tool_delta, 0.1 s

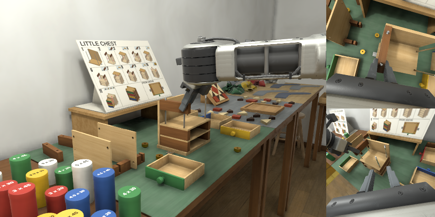R 265 143 1048, -82 58 -5, -6 0 100, 34. L 74 211 902, -38 89 27, 60 1 80, 17. Base. Camera 383, 0 23 97, 100 0 0

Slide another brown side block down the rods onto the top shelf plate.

R500500500 L484500529500500500483 B500500500
